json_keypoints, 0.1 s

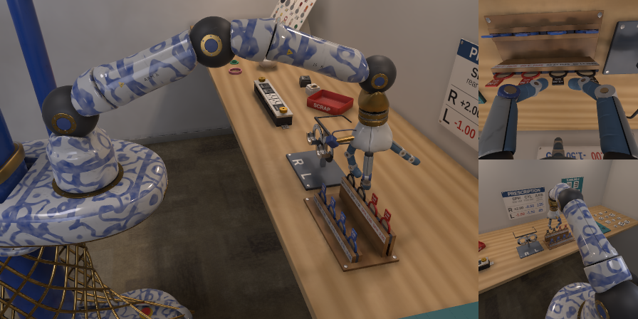R 709 2 123, 9 1 -100, 32 95 4, 96, tips 0 -27 147, 23 14 146, -99 57 126. Camera 438 -776 680, -3 84 -55, 100 2 -2
{"arm": {"points": [698.9, 0.9, 242.9, 690.8, -52.6, 121.0, 728.1, 57.3, 125.7], "thumb": [0.0, -27.0, 146.7], "index": [23.2, 13.5, 146.3], "middle": [-98.9, 57.1, 125.6]}}

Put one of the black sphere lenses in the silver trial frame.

{"arm": {"points": [699.1, 0.5, 235.2, 691.1, -52.9, 113.3, 728.5, 56.8, 118.0], "thumb": [0.0, -27.3, 146.8], "index": [23.3, 13.6, 146.3], "middle": [-100.4, 58.1, 123.6]}}
